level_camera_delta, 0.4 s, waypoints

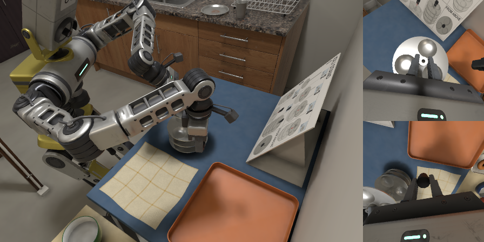R 17 540 452, 0 100 0, -15 0 -99, 30. L -8 524 633, 66 75 1, 1 1 -100, 21. Base. Camera 1569, -5 70 71, 100 7 0

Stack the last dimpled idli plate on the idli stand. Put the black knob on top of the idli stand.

R500500500500500500490 L487507488500500500479 B499500500
